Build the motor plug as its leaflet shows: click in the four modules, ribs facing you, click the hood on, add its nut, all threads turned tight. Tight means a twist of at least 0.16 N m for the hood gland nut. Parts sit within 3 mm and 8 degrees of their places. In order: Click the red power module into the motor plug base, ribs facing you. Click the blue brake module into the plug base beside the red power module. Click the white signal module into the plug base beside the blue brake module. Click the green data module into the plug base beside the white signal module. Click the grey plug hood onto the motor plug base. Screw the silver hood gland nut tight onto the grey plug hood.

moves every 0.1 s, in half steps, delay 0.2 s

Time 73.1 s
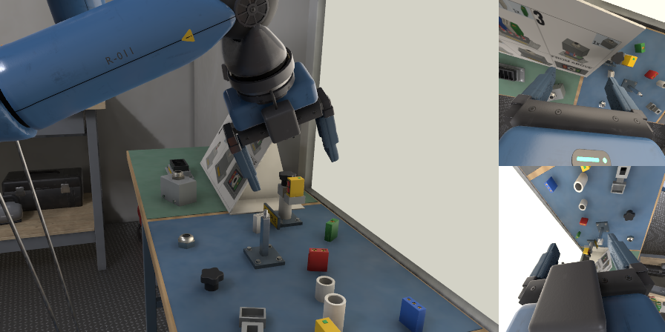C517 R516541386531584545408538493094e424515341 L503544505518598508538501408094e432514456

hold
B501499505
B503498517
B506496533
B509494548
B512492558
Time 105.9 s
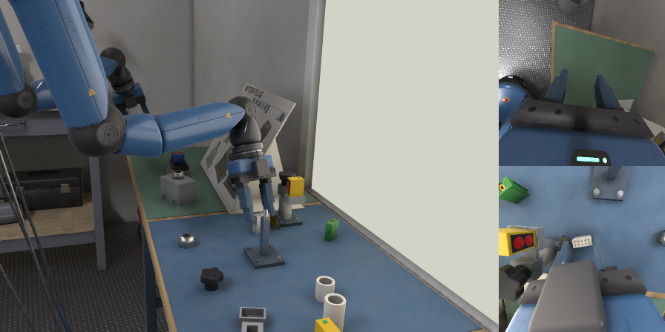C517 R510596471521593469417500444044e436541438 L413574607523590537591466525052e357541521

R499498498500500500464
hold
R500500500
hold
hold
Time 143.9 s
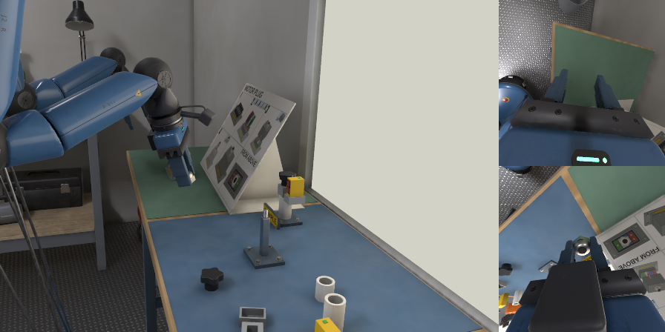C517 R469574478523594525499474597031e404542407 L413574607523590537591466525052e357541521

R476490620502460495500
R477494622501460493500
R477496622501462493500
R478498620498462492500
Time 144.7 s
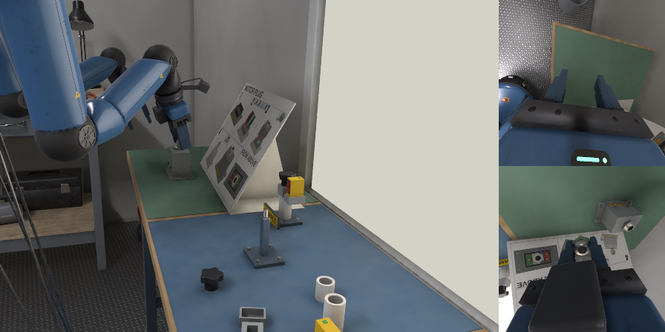C517 R459569531515592537444477579031e424542439 L413574607523590537591466525052e357541521

R481504594465476506500
R483508575466480508500
R484512559470484508500
R488516544478490506500
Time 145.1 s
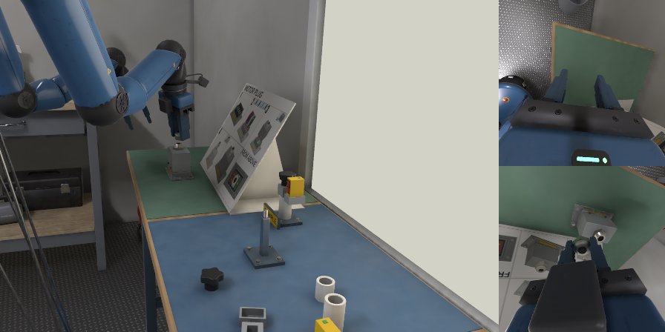C517 R454571555506598519427491568031e430531468 L413574607523590537591466525052e358541521

R493516528487494504500
R497510512492496502500
R499506503
hold
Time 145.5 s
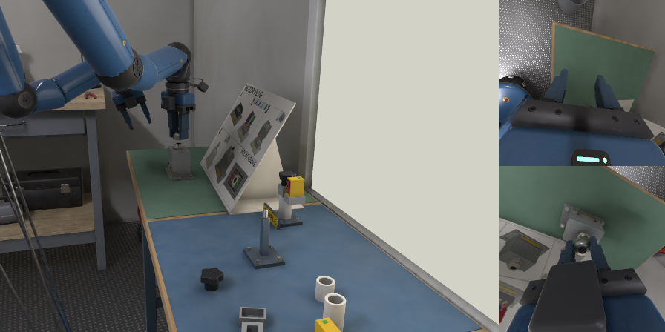C517 R451574565500600501422499562031e433516486 L413574607523590537591466525052e357541521

hold
hold
hold
R500504500500500500509
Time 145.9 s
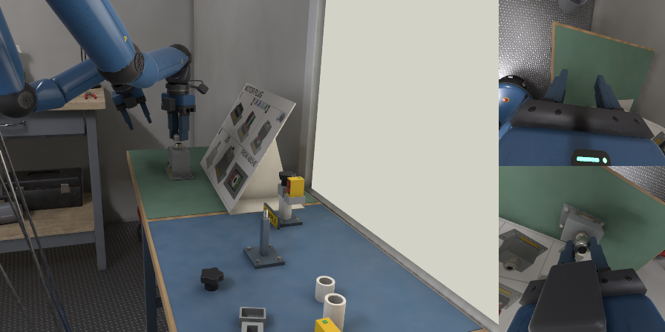C517 R451575565500600500421500562031e433515488 L413574607523590537591466525052e357541521

R499508498
R499508498502500499500
R499508498
R499508498
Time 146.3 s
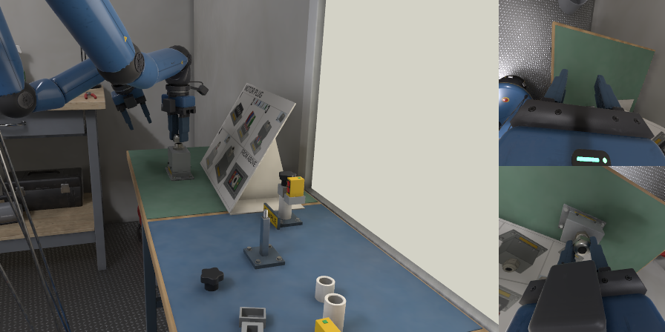C517 R451576565500600500421500562031e433515488 L413574607523590537591466525052e357541521

R500510500
R500512500
R500510500
hold
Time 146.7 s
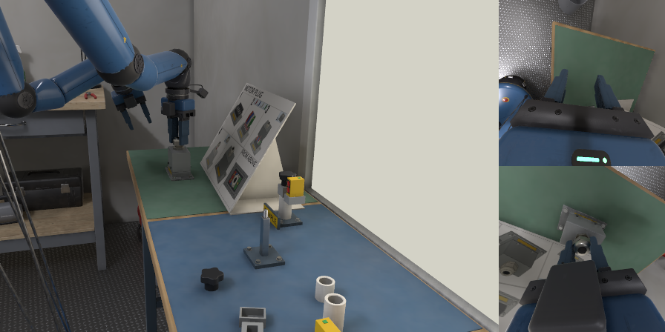C517 R451579565500600501421500562032e433516487 L413574607523590537591466525052e357541521

hold
hold
R500504500500544500500
R500504500500590500500
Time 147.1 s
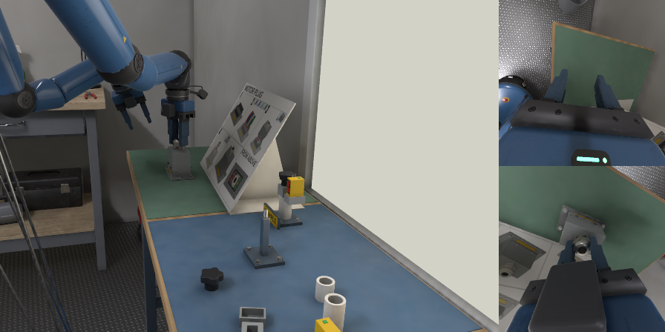C517 R451579565500600501421500562032e433515487 L413574607523590537591466525052e357541521

R500504500500606500500
R500504500500606500500
R500504500500606500500
R499504498500606500500
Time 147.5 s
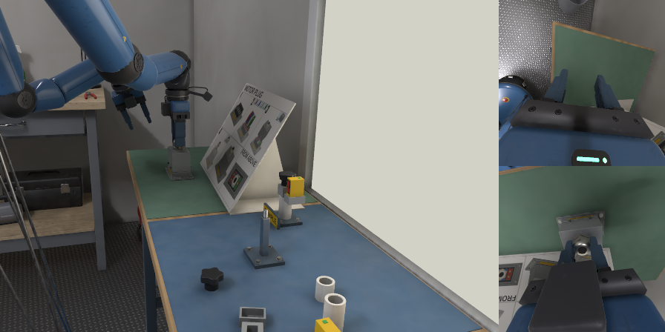C517 R451579565501600500473500596032e433515487 L413574607523590537591466525052e357541521

R501504497500608500500
R501504497500608500500
R499504498500606500500
R499504498500606500500
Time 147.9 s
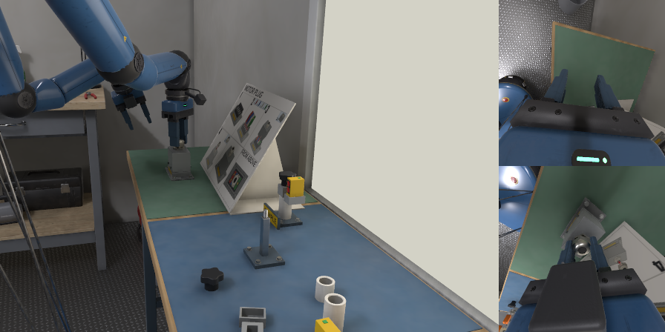C517 R451579565501600500551500586032e433515488 L413574607523590537591466525052e357541521

R499504498500606500500
R499504498500608500500
R499504498500608500500
R499504498500606500500
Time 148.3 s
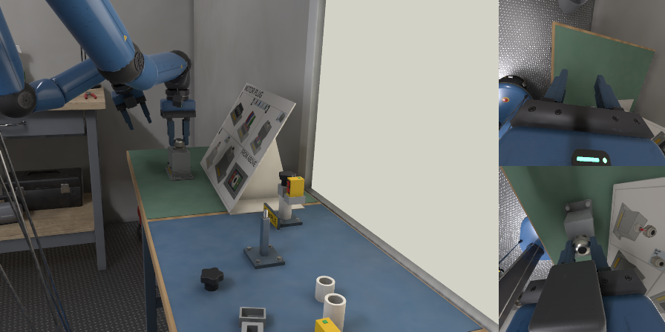C517 R451579565501600499597499524032e433515488 L413574607523590537591466525052e357541521

R499504498500606500500
R499504498500608500500
R499504498500608500500
R499504498500606500500
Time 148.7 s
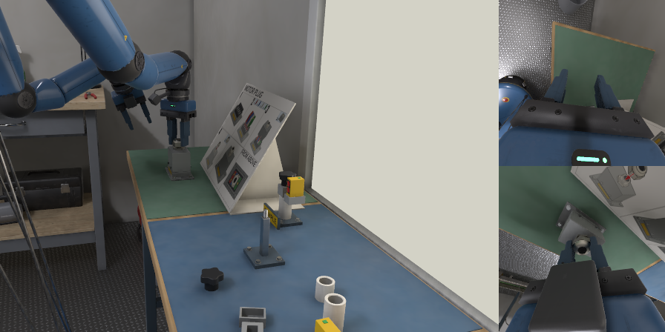C517 R451579565500600499584499446032e433514488 L413574607523590537591466525052e358541521

R499504498500606500500
R499504498500608500500
R499504498500608500500
R499504498500608500500
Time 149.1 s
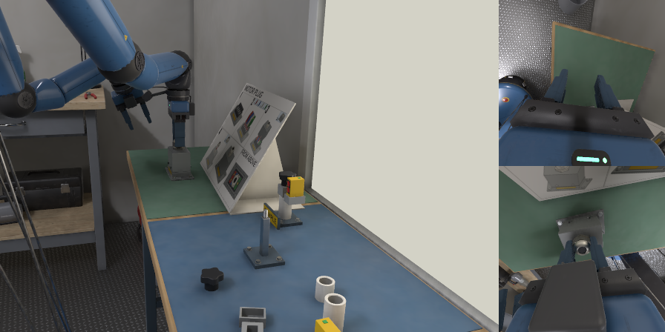C517 R451579565500600499520500402032e433514488 L413574607523590537591466525052e357541521

R499504498500606500500
R499504498500606500500
R499504498500608500500
R499504498500608500500
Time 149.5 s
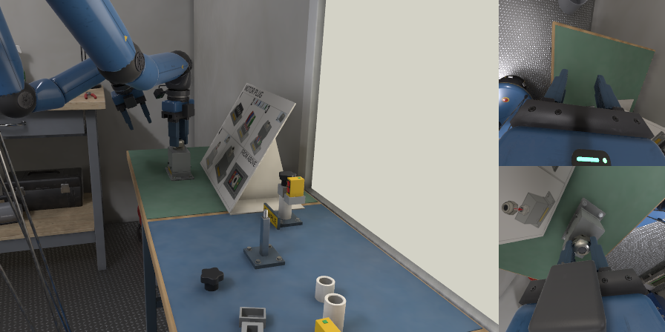C517 R451580565499600500443500418032e433515488 L413574607523590537591466525052e357541521

R500504500500606500500
R500504500500600500513
R500504500500562500500
R500504500500522500500
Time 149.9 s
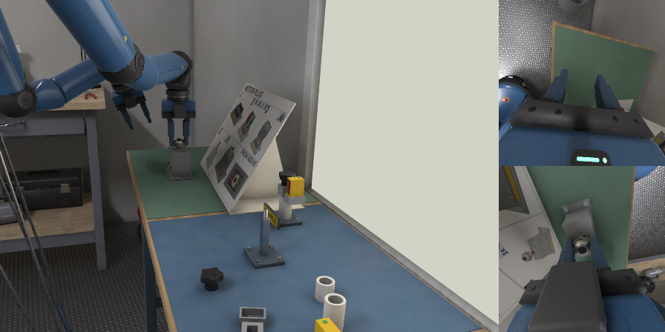C517 R451580565499600500401500484032e433515488 L413574607523590537591466525052e357541521

hold
hold
hold
hold
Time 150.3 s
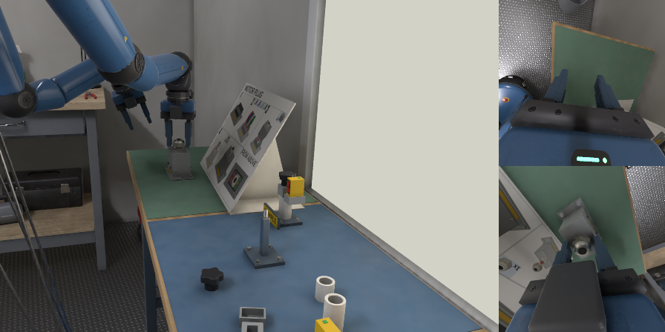C517 R451580565500600500400500502045e433515487 L413574607523590536591466525052e357541521

hold
R499500498500458500500
R500500500500416500500
R500498500500402500500
R500498500500400500500
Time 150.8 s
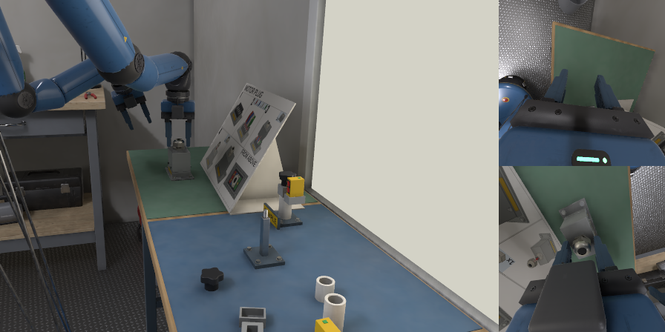C517 R451580565499600500402500480045e433515487 L413574607523590537591466525052e357541521

R499498498500400500500
R499498498500400500500
R500498500500400500500
R500500500500402500500
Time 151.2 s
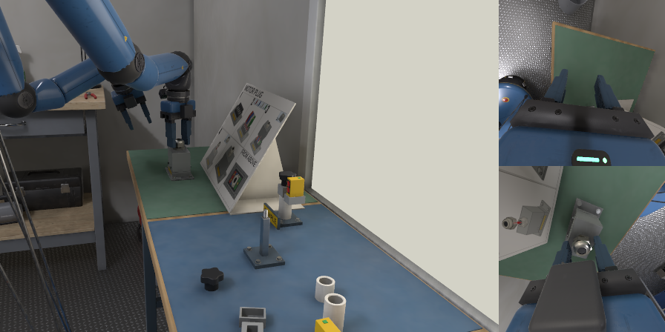C517 R451580565499600500442500418045e433515488 L413574607523590537591466525052e357541521

R500500500500402500500
R499498498500400500500
R500498500500400500500
R500500500500400500500
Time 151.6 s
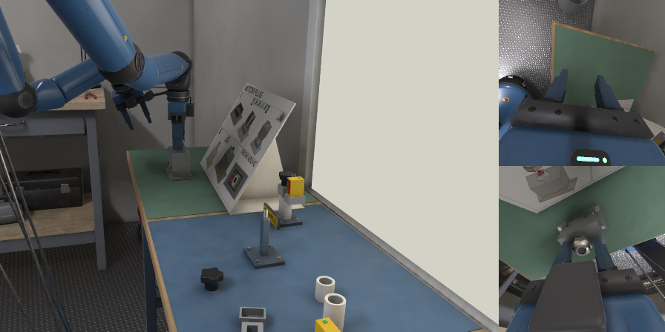C517 R451580565500600500514500401045e433515488 L413574607523590537591466525052e357541521

R500498500500400500500
R500498500500402500500
R499498498500402500500
R499498498500400500500
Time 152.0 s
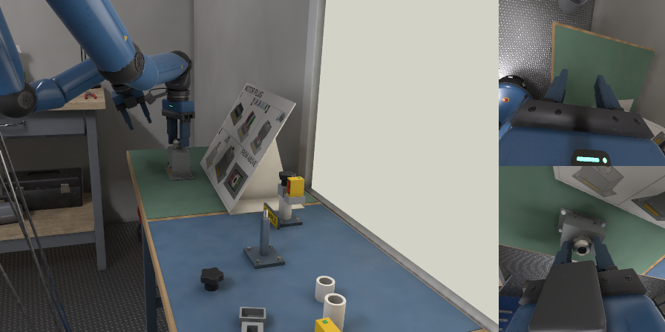C517 R451580565500600500579500439045e433515488 L413574607523590537591466525052e357541521

R500500500500400500500
R500500500500400500500
R500498500500400500500
R500498500499400498500
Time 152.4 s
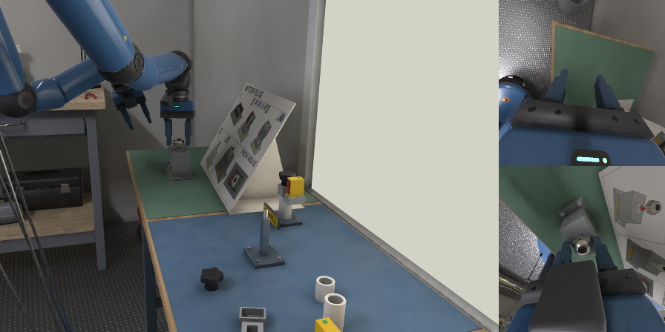C517 R451580565500600500600500510045e433515488 L413574607523590537591466525052e357541521

R500498500499400498500
R500498500500408500500
R499500498500444500500
R501500497500480500500
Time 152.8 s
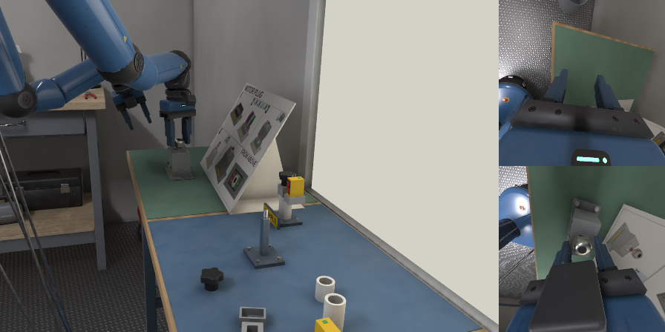C517 R451579565501600500566499576045e433515488 L413574607523590537591466525052e357541521

R500500500
R500500500500502500486
hold
R500498500500500500500
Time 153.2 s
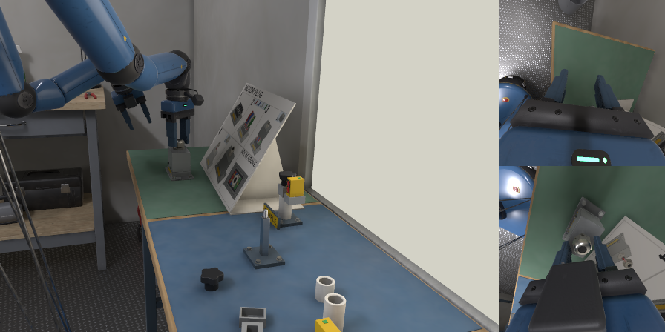C517 R451579565501600500552500586045e433515487 L413574607523590537591466525052e357541521

hold
hold
hold
hold
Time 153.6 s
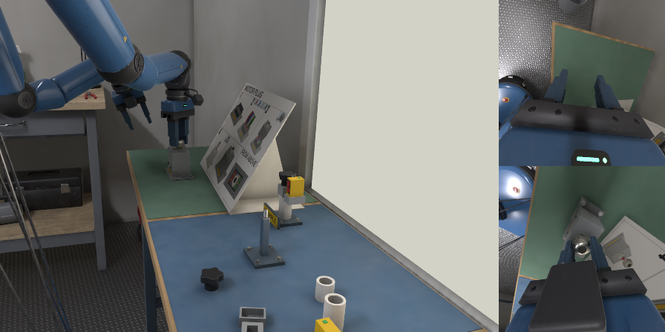C517 R451579565501600500552500585032e433515487 L413574607523590537591466525052e357541521

hold
R499500498500542500500
R499500498500584500500
R499500498500600500500
R499500498500600500500
R499500498500600500500
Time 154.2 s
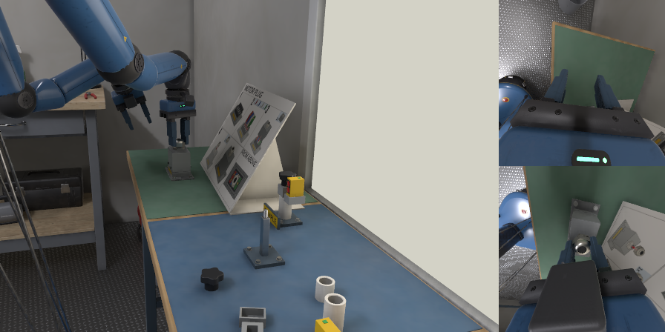C517 R451579565501600500582499558032e433515487 L413574607523590537591466525052e357541521

R499500498500600500500
R500500500500600500500
R500500500500600500500
R500500500500600500500
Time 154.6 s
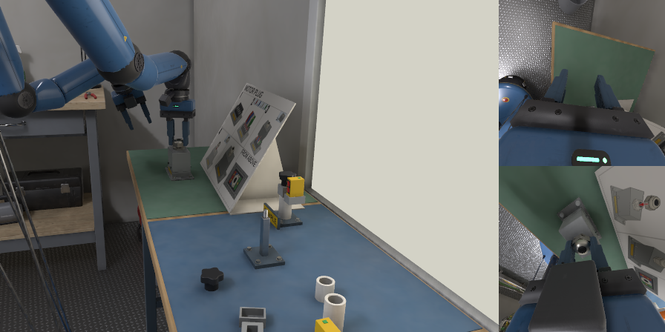C517 R451579565501600499599499485032e433515488 L413574607523590537591466525052e357541521

R500500500500600500500
R500500500500600500500
R500500500500600500500
R500500500500600500500
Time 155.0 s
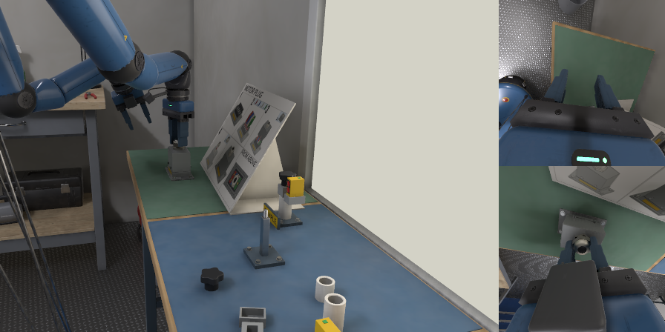C517 R451579565500600499561499421032e433514488 L413574607523590537591466525052e357541521

R499500498500598500500
R499500498500598500500
R499500498500600500500
R499500498500600500500
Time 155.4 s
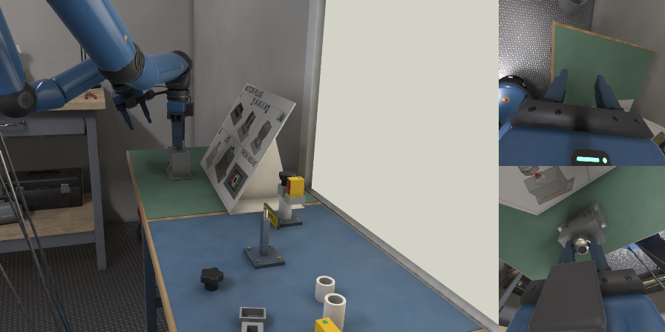C517 R451579565499600499490499400032e433514488 L413574607523590536591466525052e357541521

R499500498500600500500
R499500498500600500500
R499500498500600500500
R499500498500600500500
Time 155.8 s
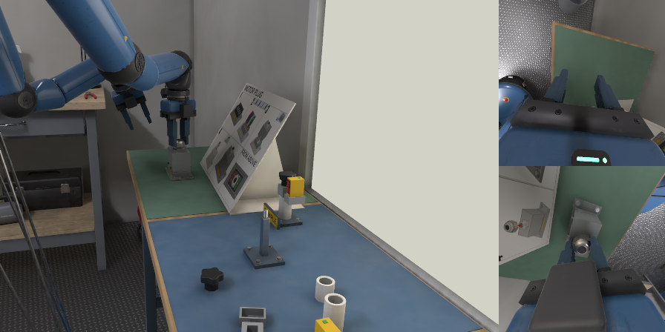C517 R451580565499600500424499435032e433515488 L413574607523590536591466525052e358541521

R499500498500592500513
R499500498500556500500
R499500498500520500500
hold
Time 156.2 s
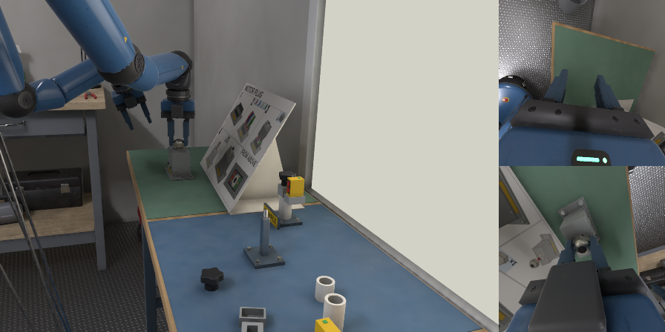C517 R451580565499600501400499499032e433515487 L413574607523590536591466525052e358541521

hold
hold
R500498500500454500500
R500498500500410500500
R500500500500396500500
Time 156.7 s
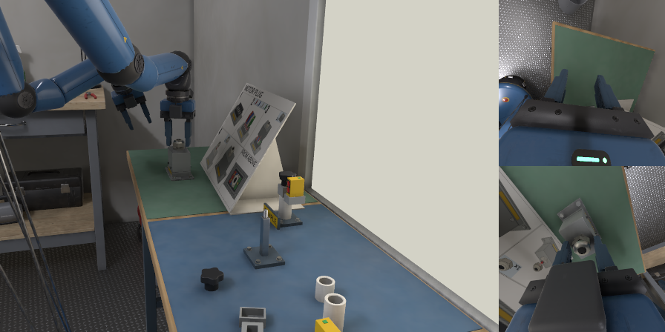C517 R451580565499600501400499503045e433515487 L413574607523590537591466525052e357541521

R500500500500396500500
R500500500500394500500
R500498500500394500500
R499498498500396500500
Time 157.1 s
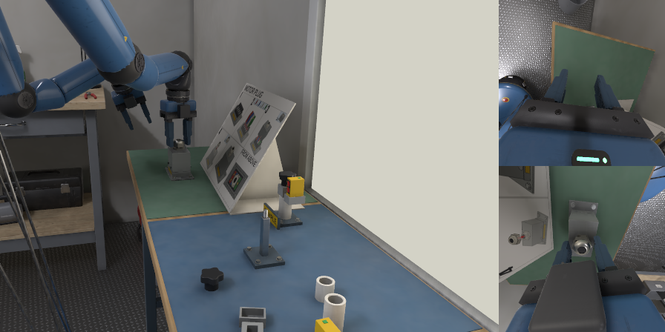C517 R451580565499600500424499435045e433515488 L413574607523590537591466525052e357541521

R499500498500394500500
R500500500500394500500
R500498500500394500500
R500498500500394500500
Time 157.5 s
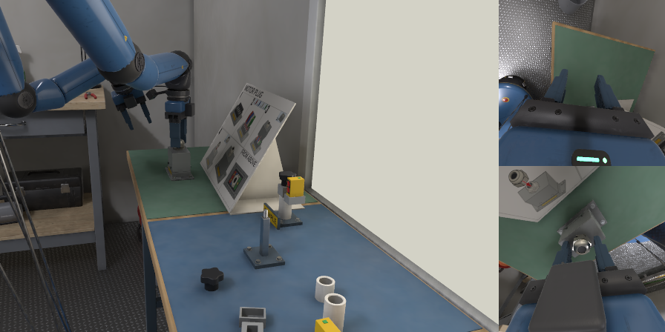C517 R451580565499600499495499400045e433515488 L413574607523590537591466525052e357541521

R499500498500396500500
R500500500500396500500
R500500500500394500500
R500500500500394500500
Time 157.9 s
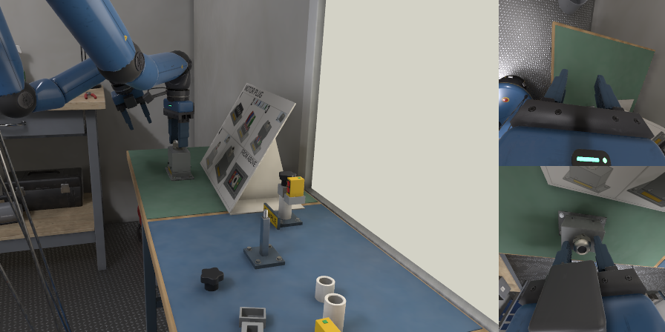C517 R451580565500600499568500427045e433515488 L413574607523590537591466525052e357541521

R500500500500394500500
R500498500500394500500
R501498497500396500500
R501500497500396500500
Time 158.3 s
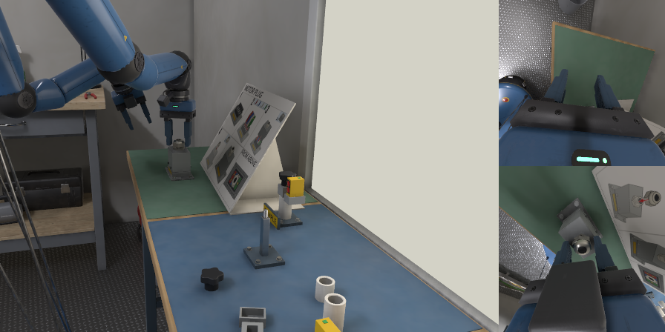C517 R451580565500600499600500499045e433515488 L413574607523590537591466525052e357541521

R500500500500394500500
R500500500500394500500
R500500500500396500500
R500500500500396500500
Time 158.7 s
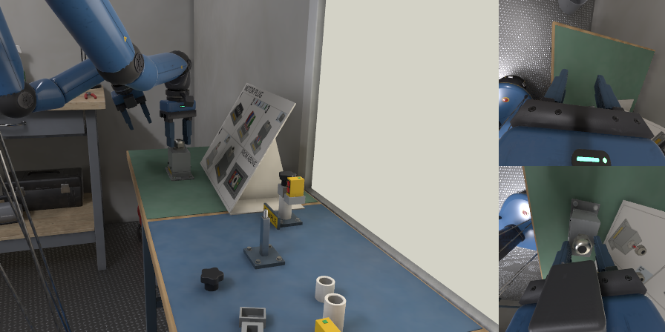C517 R451580565501600500570500571045e433515487 L413574607523590537591466525052e357541521

R500498500500394500500
R500498500500394500500
R500500500500402500500
R500500500500438500500
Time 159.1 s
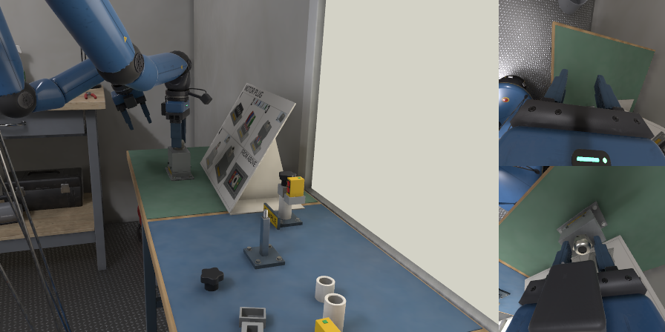C517 R451580565500600500498500600045e433515487 L413574607523590537591466525052e357541521

hold
hold
R499500498500500500486
hold
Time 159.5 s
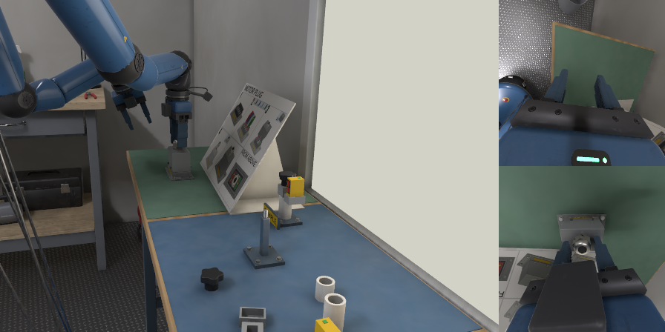C517 R451580565500600500452500588045e433515487 L413574607523590537591466525052e357541521

hold
hold
hold
hold
R500498500500500500497
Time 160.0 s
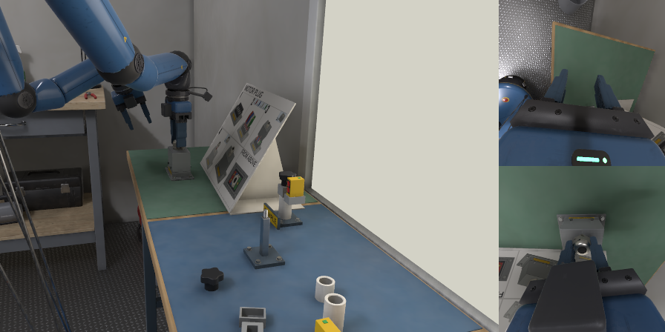C517 R451580565500600500452500588032e433515487 L413574607523590537591466525052e357541521

hold
R500498500500502500496
R500498500500502500509
hold
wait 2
